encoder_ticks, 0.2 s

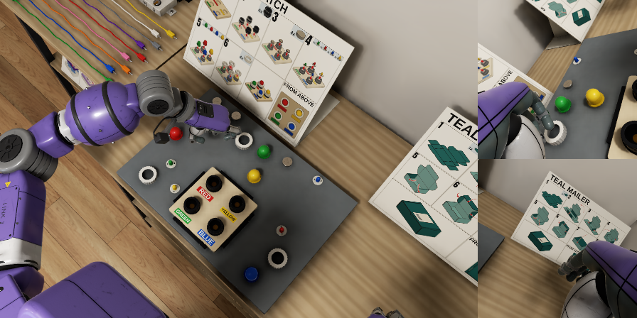R joints 144 52 -72 112 -97 98 -122, 500 -180 269, 0 0 -100, 100 0 0, 96, tips 15 -12 123, 21 106 124, 4 106 125, -13 107 122. L joints 115 64 -69 88 93 -67 -10, 591 310 102, 0 -1 -100, -85 53 0, 27, tips 16 -17 108, 16 -74 108, 7 -44 74, -10 -40 66. Torso joints 328. Base. Camera 350 -79 987, 26 33 -91, 77 -63 0
3691,2643,1224,3327,944,3166,661,96,15,-12,123,21,106,124,4,106,125,-13,107,122,3359,2781,1262,3055,3101,1283,1938,27,16,-17,108,16,-74,108,7,-44,74,-10,-40,66,328,0,0,2048

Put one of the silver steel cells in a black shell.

3688,2644,1223,3328,943,3164,662,96,15,-12,123,21,106,124,4,106,125,-13,107,122,3363,2744,1259,2929,3087,1287,1897,26,16,-18,111,17,-69,107,7,-44,72,-10,-41,64,329,0,0,2048
